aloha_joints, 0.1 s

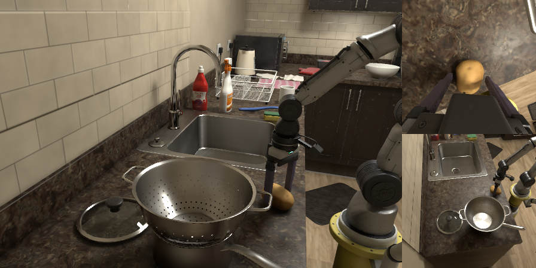R joints -3 -14 22 128 0 44 36, 233 14 36, 0 0 -100, -53 -85 0, 80. Camera 233 782 491, 26 -89 -37, -96 -29 3
[-0.058, -0.245, 0.385, 2.230, 0.002, 0.769, 0.621, 1.00]

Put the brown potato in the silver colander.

[-0.058, -0.228, 0.414, 2.240, 0.002, 0.714, 0.620, 1.00]
